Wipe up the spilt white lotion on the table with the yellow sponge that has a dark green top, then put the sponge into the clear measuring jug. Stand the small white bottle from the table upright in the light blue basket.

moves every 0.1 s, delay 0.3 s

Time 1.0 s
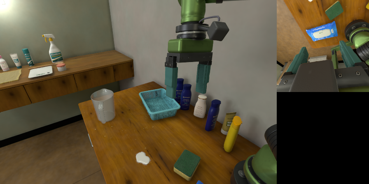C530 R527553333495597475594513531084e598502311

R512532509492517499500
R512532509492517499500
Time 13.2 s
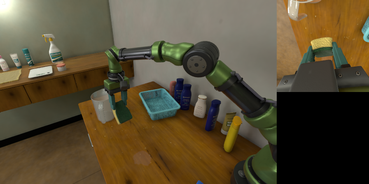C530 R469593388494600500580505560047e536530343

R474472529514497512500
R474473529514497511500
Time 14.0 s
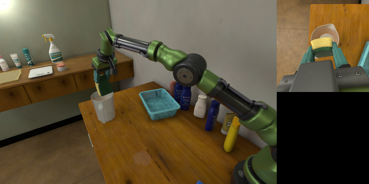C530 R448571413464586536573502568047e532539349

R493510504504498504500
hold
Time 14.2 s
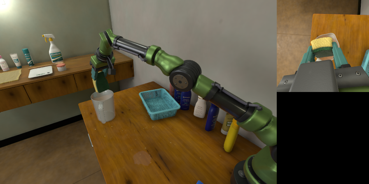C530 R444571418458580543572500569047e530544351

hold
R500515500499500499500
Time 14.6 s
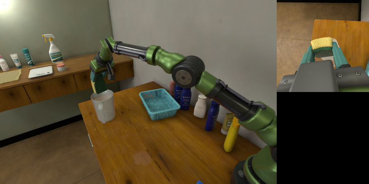C530 R442573420455577545571500570047e531541349

R500543501496501496500
R500545501496501496500
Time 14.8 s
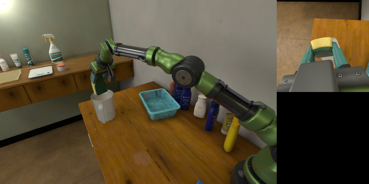C530 R442577420456578545571500570047e531541349

R500543501496500496500
R500536500497499497500
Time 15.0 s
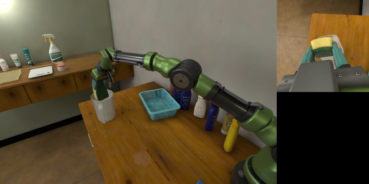C530 R442587420458580543571500570047e530544350

R500527500498500498500
R500515500
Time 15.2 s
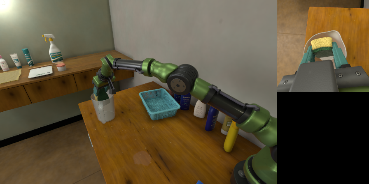C530 R442598420461583540571500570047e528550352

R500505500499500499500
hold
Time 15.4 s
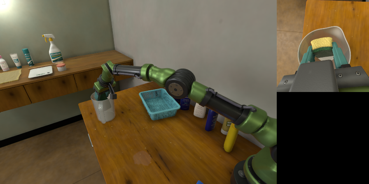C530 R442603420462584539571500570047e527552353

hold
R500499500500500500520
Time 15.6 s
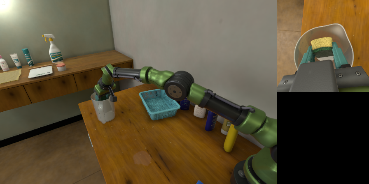C530 R442606420463585538571500570047e527554353

hold
R500500500
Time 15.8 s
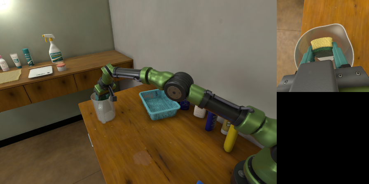C530 R442606420463585538571500570047e526555354

hold
hold
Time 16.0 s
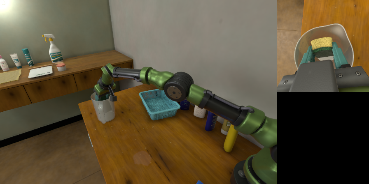C530 R442606420463585538571500570047e526555354

hold
hold
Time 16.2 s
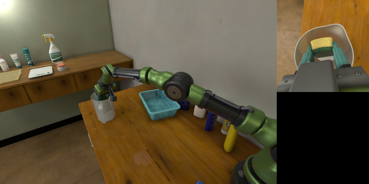C530 R442606420463585538571500570056e526555354

hold
hold
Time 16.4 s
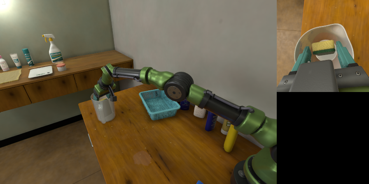C530 R442606420463585538571500570067e526555354

hold
hold
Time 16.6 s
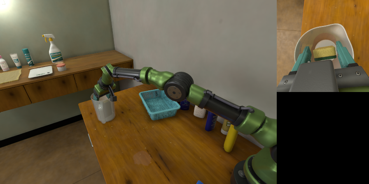C530 R442606420463585538571500570067e526555354

hold
R502487499499504500500
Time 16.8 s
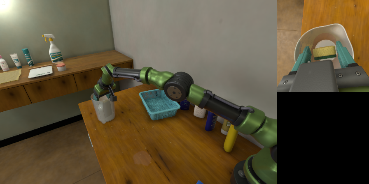C530 R442606420463585538571500570067e526555354

R506473497498509500500
R515463495498512500500
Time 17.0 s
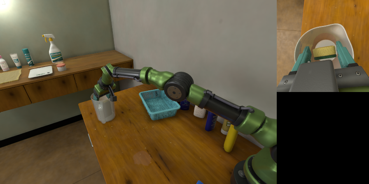C530 R442606420463585538571500570067e526555354

R525461495497515500500
R538467496496516500500
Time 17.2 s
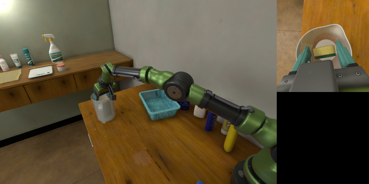C530 R443600420465585539575501566067e526553353

R548478497496516499500
R553489497496516499500
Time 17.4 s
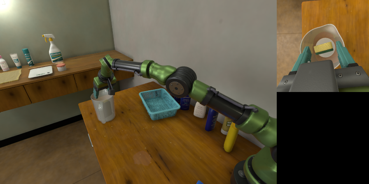C530 R446594418468586540580502560067e527550351

R555497498497517499500
R556501499497517499500
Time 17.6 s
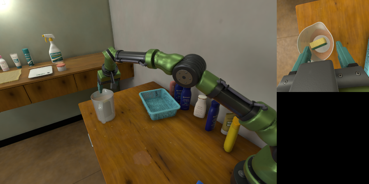C530 R455587417473587541587504549067e531539348

R557503499496517499500e521475484
R557504499496517499500
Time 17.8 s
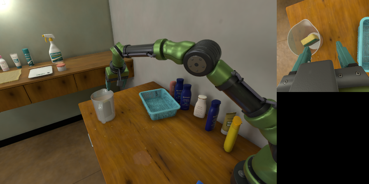C530 R470586416479588542593505535067e539525341

R556504499496517499500
R556503500496516499500
